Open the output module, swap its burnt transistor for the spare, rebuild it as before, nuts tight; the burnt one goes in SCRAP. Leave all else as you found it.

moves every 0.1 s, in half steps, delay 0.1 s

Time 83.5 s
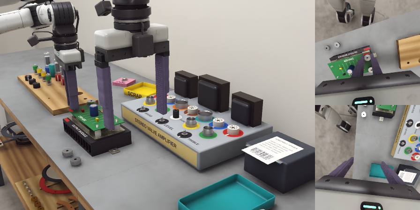C521 R487571412500600500583501556107e434505358 L434598500500600501437500578023e397537565

L500500500497382499500
L500500500499380498500
L500500500500388500511e498490501
L500500500500432500500
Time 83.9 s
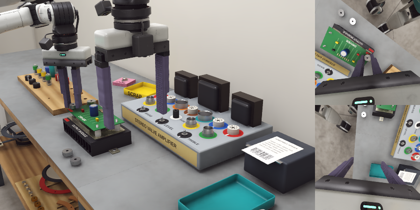C521 R487571412500600500583500556107e434505358 L434598500500600500400500500023e397536565

L500500500499476498500
hold
hold
hold
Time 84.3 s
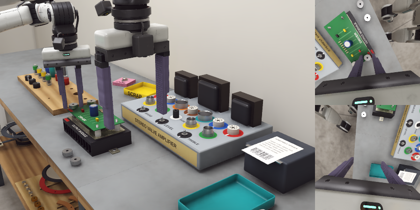C521 R487571412500600500583500556107e434505358 L434598500501600500402501480034e397536565

L500500500500508500500
L500500500500550500500
L500500500500594500500
L500500500500614500500
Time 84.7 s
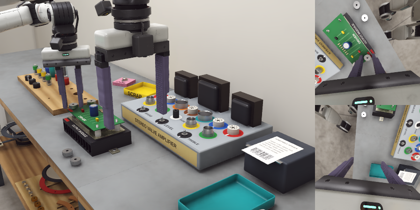C521 R487571412500600500583500556107e434505358 L434598500501600500400501506034e397537565

L501500502502618499500e500502500
L501500502502618499500
L500500500503618501500
L500500500501618502500
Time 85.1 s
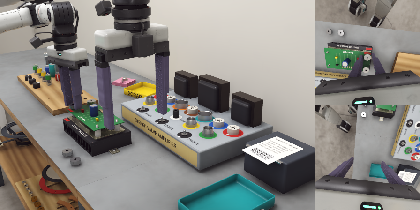C521 R487571412500600500583500556107e434505358 L434598500501600500441501581034e397538565

L502500499500618500500e500500500
L500500500500618500500
L499500498502620499500
L500500500502620499500
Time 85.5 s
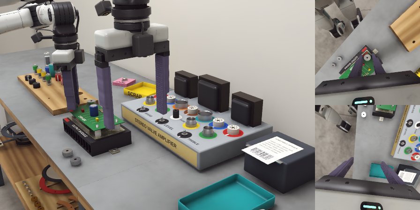C521 R487571412500600500583500556107e434505358 L434598500500600500526500597034e397539565

L500500500500618500500
L500500500500618500500e500504500
L500500500502618499500
L500500500502618499500
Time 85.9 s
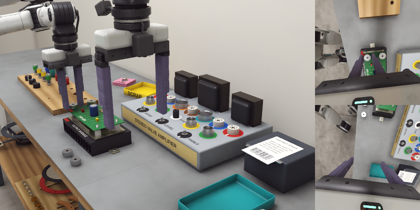C521 R487571412500600500583500556107e434505358 L434598500500600500592500540034e398540565

L500500500500618500500e500504500
L500500500500618500500
L500500500502618499500
L500500500502618499500
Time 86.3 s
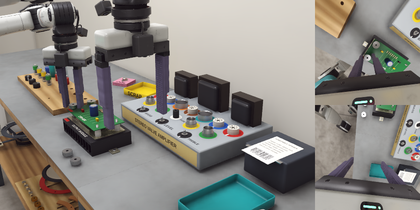C521 R487571412500600500583500556107e434505358 L434598500500600500589500454034e398542565

L500500500500618500500e498500501
L500500500500618500500
L500500500500618500500
L500500500500620500500
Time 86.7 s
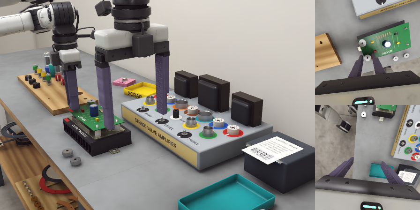C521 R487571412500600500583500556107e434505358 L434598500500600500509500400034e398543565

L500500500502618499500e500500500
L500500500502618499500
L500500500500610500466
L500500500500570500500
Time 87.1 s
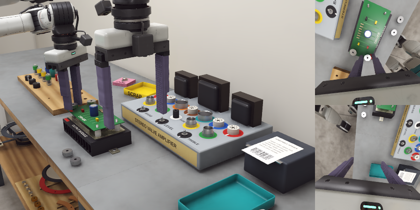C521 R487571412500600500583500556107e434505358 L434597500500600500430500429034e398544565

hold
hold
hold
L501500502500500500500
hold
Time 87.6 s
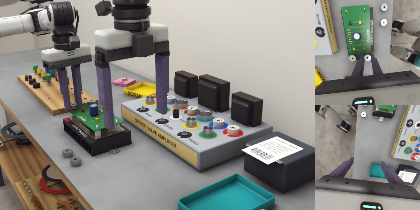C521 R487571412500600500583500556107e434505358 L434598500500600500422500437024e398544565

hold
L500500500500450500500
L500500500500400500500e501494502
L500500500500384500500
L500500500500382500500
